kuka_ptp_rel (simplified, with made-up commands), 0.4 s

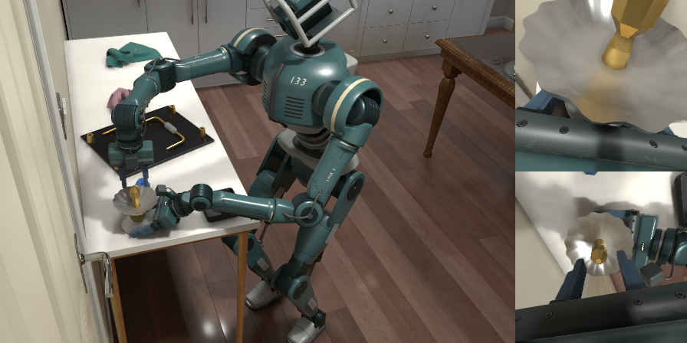R joints 89 13 -80 58 -96 98 165, 580 -82 156, 0 -1 -100, -86 51 0, 46. L joints 31 3 -41 80 -154 41 -5, 583 -82 15, 63 -60 -49, -69 -72 0, 94. Torso joints 375. Base. Camera 1119 964 1066, -55 -58 -60, -75 67 4

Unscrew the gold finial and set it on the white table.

R: PTP_REL {A1 -3.36, A2 0.28, A3 -1.36, A4 0.41, A5 -1.62, A6 -3.49, A7 0.05}
L: GRIP(84.0)
